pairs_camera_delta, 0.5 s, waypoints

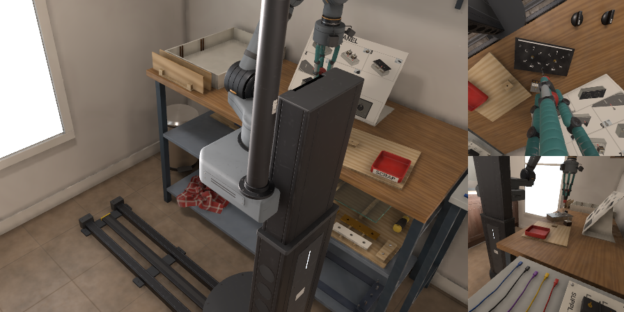R 312 -282 1515, -4 80 60, -89 -30 34, 31. Base. Camera 1745, 5 -80 -60

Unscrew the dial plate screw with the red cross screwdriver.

position x=-1 y=+4 z=+3 rotation rx=+0.8 ry=-13.7 rz=-10.1 grip=-30 | base forward=+0 left=+0 turn_left=+0.0
